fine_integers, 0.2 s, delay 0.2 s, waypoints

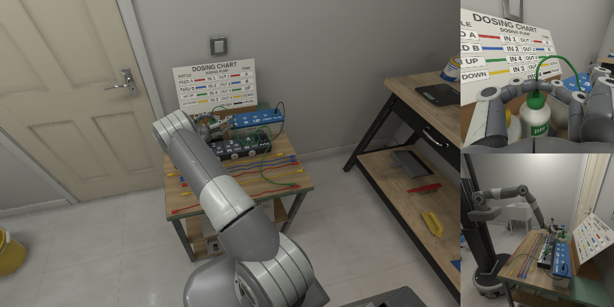R 799 -195 938, 57 -81 11, -82 -58 0, 0, tips 0 -12 158, 30 102 172, 0 8 161, -30 102 173. Base. Head -28 50. Camera 8 121 1665, 57 -30 -77, -46 -89 0
79929,-19544,93803,15350,-7977,17234,0,0,-1234,15828,3034,10249,17241,0,846,16076,-3034,10236,17278,0,0,0,-4805,8779

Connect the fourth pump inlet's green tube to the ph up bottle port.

79385,-18767,93861,15375,-8019,17243,1807,0,-2098,15868,3034,12380,15741,0,1911,16007,-3034,12418,15713,2,0,-9,-4760,8786
